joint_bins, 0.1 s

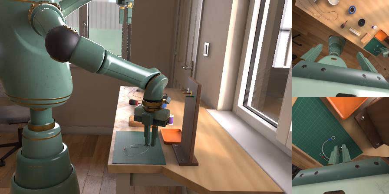R joints 8 79 -26 92 100 -80 -13, 346 -538 918, 2 1 -100, 68 -73 1, 12. L joints 128 8 -95 79 164 -119 112, 412 -9 1323, 0 0 -100, 0 -100 0, 110. Torso joints 427. Camera 20 -1213 1279, 39 88 -26, 92 -39 6

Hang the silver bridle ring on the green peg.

119 149 127 139 131 153 132 19 128 128 128 128 128 128 128 255 128
